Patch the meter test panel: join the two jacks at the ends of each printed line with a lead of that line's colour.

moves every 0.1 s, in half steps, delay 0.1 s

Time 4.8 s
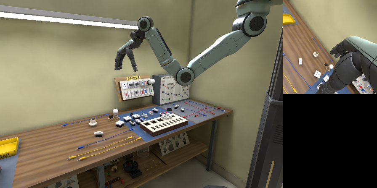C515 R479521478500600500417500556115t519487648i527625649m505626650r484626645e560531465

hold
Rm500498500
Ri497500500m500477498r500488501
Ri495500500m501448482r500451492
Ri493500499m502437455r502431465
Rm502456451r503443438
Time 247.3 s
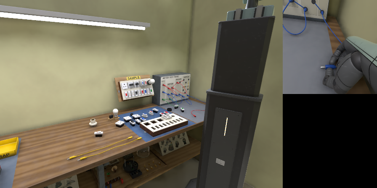C515 R680637629461592494486500599004t523540628i524574630m508552589r487548578e675586525

R504502502t499498501
R508502504t499501501i500499500
R508502502t499505501i500496500
Ri500495500
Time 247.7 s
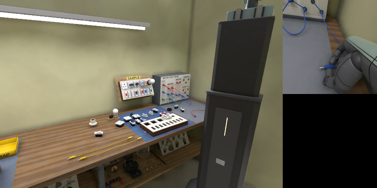C515 R680637629461592494486500599004t523540629i524574631m508552590r487549580e675586526

Rt499500500i500499500
Rt500500498i501498498m500500499
Rt500503497i501496497m500500496r500500497
Rt500506497i501494497r500500496
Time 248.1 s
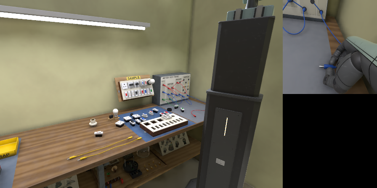C515 R681637629461592494486500599001t523542628i524571630m508552589r487549579e675586526

Rt500505498i500496498m500500496
Rt500503500i500498500m500500496r500500497
Rt500502500i500499501m500500496r500500497
Ri500499500m500500496r500500497
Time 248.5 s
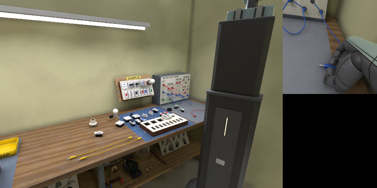C515 R681637629461592494486500599000t523543628i524570630m508553583r487549575e675586526

R498498502t500503499i500497499m500500496r500501497
R490478506500508500500m500500496r500501497
R481458515500516500500r500501497
R465452528500530500500t500502499i500499499m500501498r500501498
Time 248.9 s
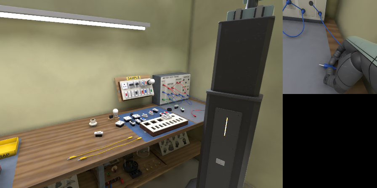C515 R679634630461592496490500599000t522543628i524570630m508553578r487550571e675586525

R450456540500542500500i501498499r500501498
R442464543500546500500t501503498i501497499m500501499r500501498
R444470543500546500500t501504498
R446474542502546500500t501505497i500496498r500501499
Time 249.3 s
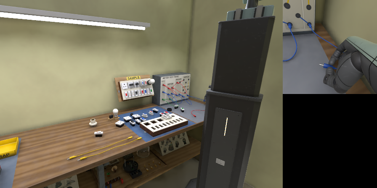C515 R669625639461592507521501598000t523544628i525569630m508554577r487551568e668587523

R446474542502546500500i500495498m500500499
R444472543500544500500t501506498i501494498
R444472543500544500500
R442474545502546500500
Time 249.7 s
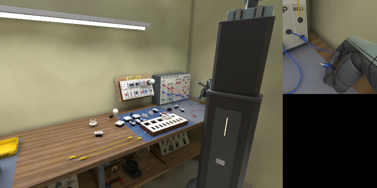C515 R657619649466592520552501585000t523544628i525569630m508554576r487552567e662587525

R440476547502546500500t500507497i501494497
R436478557500544500500
R431486569500540500500
R437494567500530500500
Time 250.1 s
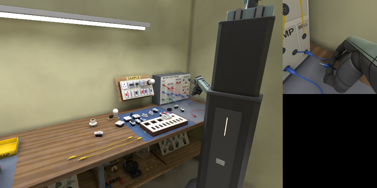C515 R644614662475592531578500563000t523544628i525569630m508554576r487552567e654582537

R454502552500516500500
R477504531
hold
hold
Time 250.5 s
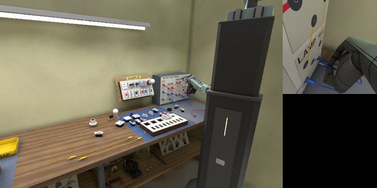C515 R635614672478592533584500554000t523544628i525569630m508554576r487552567e646574550

Rt500505498i501495498
Rt500503499i500497499m500500501
Rm500500502r500499501
R500500500r500499502
